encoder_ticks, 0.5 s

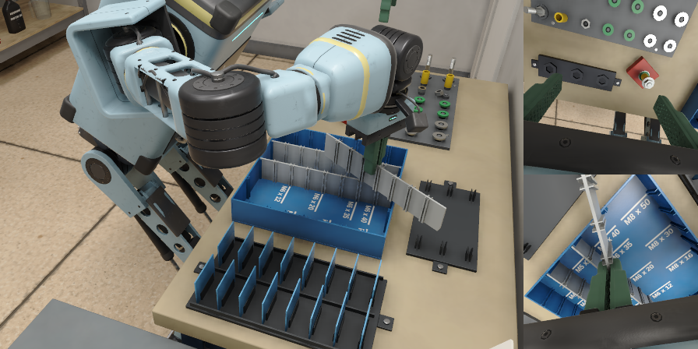R joints 134 44 -97 110 -80 89 -82, 482 -198 121, 0 0 -100, -54 -84 0, 2. L joints 149 56 -91 116 -65 103 -118, 419 261 245, -1 0 -100, 0 -100 0, 110. Torso joints 362. Base. Camera 542 -930 631, -27 75 -60, 94 34 0
3569,2553,944,3300,1133,3061,1112,2,3741,2683,1008,3363,1305,3220,711,110,362,0,0,2048

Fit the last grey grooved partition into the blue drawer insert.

3580,2652,955,3475,1141,3068,950,0,3741,2682,1008,3363,1305,3220,711,110,362,0,0,2048
